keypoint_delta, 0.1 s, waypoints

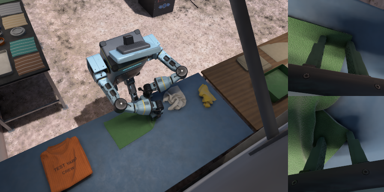R 184 1506 778, -6 100 -3, 85 7 52, 36. L 100 1506 936, -6 100 -4, 82 7 57, 35. Base. Camera 2323, 5 83 56, 100 -6 0

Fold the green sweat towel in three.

R500503500501499500493501495 L498502499497499497504501502 B500500500
